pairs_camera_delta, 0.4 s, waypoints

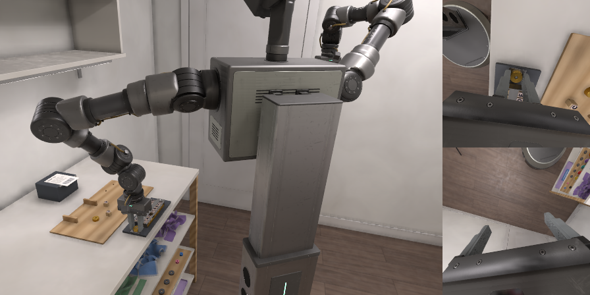R 471 -295 1380, -4 92 39, -95 8 -29, 110. L -312 291 1102, -4 92 40, -96 -15 25, 24. Base. Camera 742, 4 -92 -39

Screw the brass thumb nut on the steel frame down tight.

R: position x=+0 y=+0 z=+1 | L: position x=+0 y=+0 z=+0 rotation rx=-1.3 ry=+27.9 rz=+11.9 grip=+15 | base forward=+0 left=+0 turn_left=+0.0
